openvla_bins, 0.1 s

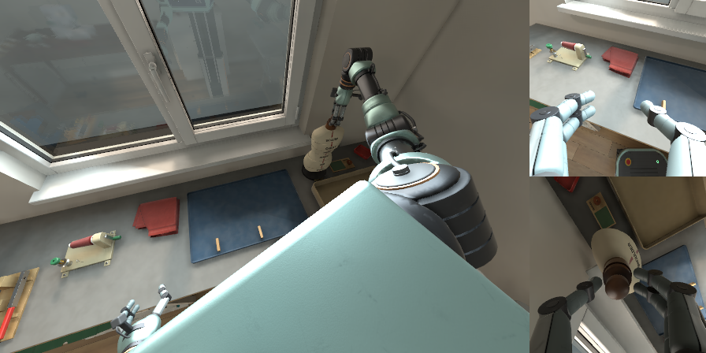R 304 -255 788, 0 56 83, -16 82 -55, 43, tips 0 -31 146, 12 30 146, -12 30 146. L -342 356 524, -42 -19 89, 84 -46 30, 63, tips 0 41 145, 12 -39 146, -12 -40 146. Base. Head -35 56. Camera 905, 0 -56 -83

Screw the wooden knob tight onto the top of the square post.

128 128 128 128 128 128 74 128 132 128 128 125 128 128 125 128 128 128 128 128 128 128 128 128 128 128 128 128 128 128 128 128 128 128 128 128 128
